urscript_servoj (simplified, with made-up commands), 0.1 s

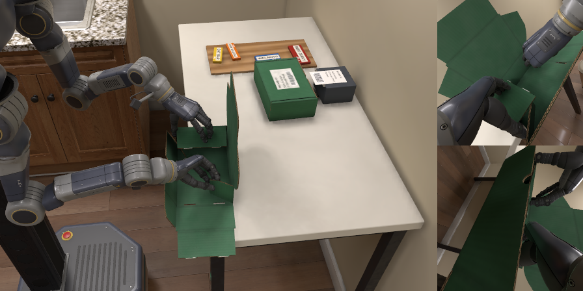R joints 8 -1 -9 104 24 -45 -89, 528 -163 43, 71 -31 -63, 43 90 4, 0, tips 11 41 123, 22 53 126, 4 53 124, -12 53 122, -27 50 110. L joints 9 15 -35 105 11 -69 -2, 485 11 78, 17 -10 -98, -84 51 -20, 96, tips 17 10 124, 21 -99 126, 1 -104 124, -13 -99 121, -28 -97 106. Torso joints 656. Base. Camera 456 -930 973, 9 70 -71, 99 -12 0
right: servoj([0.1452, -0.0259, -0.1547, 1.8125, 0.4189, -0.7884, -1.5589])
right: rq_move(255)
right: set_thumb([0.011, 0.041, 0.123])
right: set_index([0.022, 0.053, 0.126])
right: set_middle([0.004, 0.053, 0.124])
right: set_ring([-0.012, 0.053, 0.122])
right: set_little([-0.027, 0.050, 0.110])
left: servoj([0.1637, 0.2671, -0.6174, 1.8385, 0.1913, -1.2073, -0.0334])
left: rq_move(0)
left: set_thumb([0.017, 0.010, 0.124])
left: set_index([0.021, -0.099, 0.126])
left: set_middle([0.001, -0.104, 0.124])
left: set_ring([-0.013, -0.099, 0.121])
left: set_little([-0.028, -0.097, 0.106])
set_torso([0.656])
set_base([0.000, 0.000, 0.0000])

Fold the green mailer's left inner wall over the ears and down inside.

right: servoj([0.1442, -0.0220, -0.1565, 1.8041, 0.4205, -0.8007, -1.5541])
right: set_thumb([0.019, 0.073, 0.107])
right: set_index([0.019, 0.032, 0.116])
right: set_middle([0.005, 0.045, 0.120])
right: set_ring([-0.012, 0.049, 0.120])
left: servoj([0.1853, 0.3109, -0.6180, 1.7537, 0.2990, -1.2755, -0.1388])
left: rq_move(39)
left: set_thumb([0.015, 0.003, 0.125])
left: set_index([0.021, -0.090, 0.126])
left: set_middle([0.004, -0.099, 0.125])
left: set_ring([-0.013, -0.092, 0.121])
left: set_little([-0.027, -0.094, 0.107])
set_torso([0.655])
set_base([0.000, 0.000, -0.0002])
